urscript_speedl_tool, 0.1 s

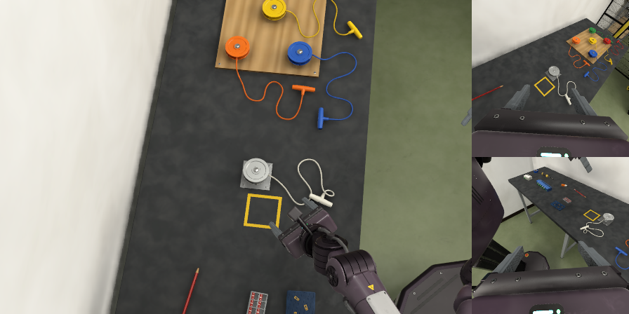R 499 1537 717, -54 63 -56, -73 -2 68, 110. L 48 1556 543, -35 68 64, 81 -12 57, 81. Camera 1854, -4 91 40, 100 5 0

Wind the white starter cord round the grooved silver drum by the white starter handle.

speedl(in_tool([0.000, 0.000, 0.000, 0.00, 0.00, 0.00]), a=5) # right
rq_move(0) # right
speedl(in_tool([-0.048, 0.108, 0.197, 0.26, 0.11, -0.03]), a=5) # left
rq_move(90) # left
